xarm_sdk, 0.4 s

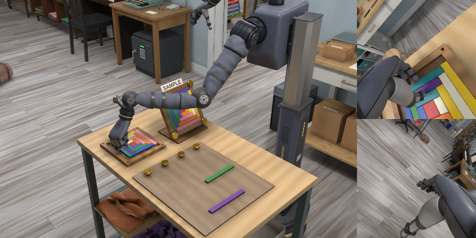R 438 54 391, 0 0 -100, 100 0 0, 96, tips 15 -12 123, 21 106 124, 4 106 125, -13 107 122, -28 104 102. L 346 741 30, -8 -19 -98, -12 -97 20, 13, tips 15 -27 124, 15 -67 125, 6 -44 74, -10 -40 66, -21 -39 59. Base. Camera -774 1639 992, 57 -65 -51, -76 -65 -2
right.set_servo_cartesian([437.7, 54.3, 390.9, -180.0, 0.0, 90.0])
right.set_gripper_position(850)
right.move_thumb(14.9, -12.0, 123.1)
right.move_index(21.1, 105.6, 124.2)
right.move_middle(3.9, 106.3, 125.3)
right.move_ring(-12.6, 106.7, 121.6)
right.move_little(-28.2, 104.3, 102.2)
left.set_servo_cartesian([345.6, 740.6, 30.4, 168.5, 3.4, -7.6])
left.set_gripper_position(117)
left.move_thumb(15.2, -27.3, 124.1)
left.move_index(15.3, -67.3, 125.1)
left.move_middle(6.5, -43.6, 74.2)
left.move_ring(-10.0, -40.2, 66.0)
left.move_little(-21.2, -39.2, 59.1)
base.move(0.0, 0.0, 0.0)

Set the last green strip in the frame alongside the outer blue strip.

right.set_servo_cartesian([437.8, 53.9, 391.1, -180.0, 0.0, 90.0])
left.set_servo_cartesian([326.2, 737.4, 65.2, 169.2, 2.8, -11.9])
left.set_gripper_position(113)
left.move_thumb(15.3, -27.3, 124.1)
left.move_index(15.3, -66.2, 124.9)
left.move_middle(5.7, -43.6, 74.2)
left.move_ring(-10.2, -41.0, 65.2)
left.move_little(-20.9, -39.1, 59.1)
base.move(0.0, 0.1, 0.0)
